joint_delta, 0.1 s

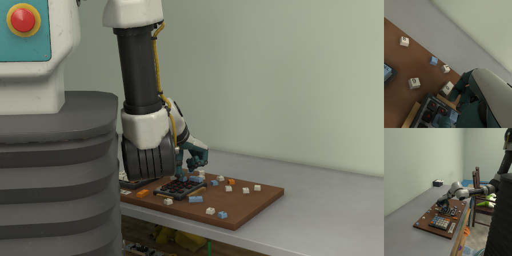R joints 1 5 91 -23 -62 47, 444 -335 49, 4 -4 -100, 76 -65 5, 14, tips 18 26 106, 17 67 107, 7 43 74, -10 40 66, -21 39 59. Torso joints 447. Base. Camera -856 -181 485, 97 -12 -22, -13 -99 -1

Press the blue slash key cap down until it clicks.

R498499486491521510499t500501500i500500500m500500499r500500500l500500500 B500500500
